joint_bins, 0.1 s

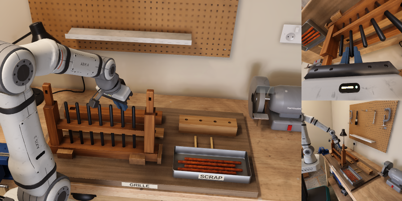R joints 8 -8 132 -3 32 6, 458 -66 263, 41 -9 -91, 21 98 0, 12. Torso joints 546. Camera -455 -477 1001, 77 26 -58, 32 -95 1

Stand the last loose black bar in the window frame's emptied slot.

128 130 130 128 125 128 1 128
